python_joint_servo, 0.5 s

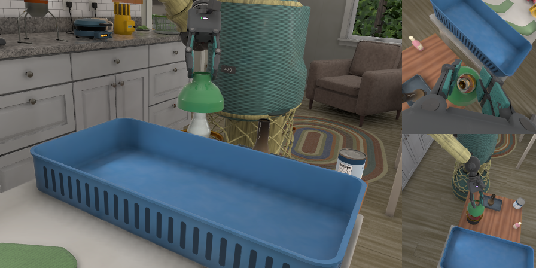R joints 136 14 58 111 -91 -40 -111, 709 171 300, 53 33 -78, 52 -85 0, 43. Torso joints 400. Camera 1442 584 441, -82 -46 -35, -50 86 5
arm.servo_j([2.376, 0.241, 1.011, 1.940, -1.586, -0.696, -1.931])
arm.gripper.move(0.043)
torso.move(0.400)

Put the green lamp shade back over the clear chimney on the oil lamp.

arm.servo_j([2.363, 0.226, 0.987, 1.949, -1.635, -0.673, -1.884])
arm.gripper.move(0.033)
